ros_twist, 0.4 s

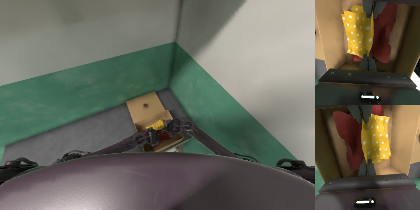R 382 -67 86, 22 17 -96, 87 40 28, 4. L 333 38 87, 28 4 -96, -88 -40 -27, 3. Base. Head 0 58. Camera 123 0 856, 53 0 -85, 0 -100 0

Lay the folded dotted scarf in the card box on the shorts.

right_twist: {linear: {x: -0.034, y: -0.014, z: -0.019}, angular: {x: -0.03, y: 0.08, z: 0.00}}
right_gripper: {position: 0.001}
left_twist: {linear: {x: -0.033, y: -0.015, z: -0.021}, angular: {x: -0.02, y: 0.08, z: 0.00}}
left_gripper: {position: 0.001}
cmd_vel: {linear: {x: 0.000, y: 0.000}, angular: {z: 0.000}}
head: {pan: 0.00, tilt: 0.00}
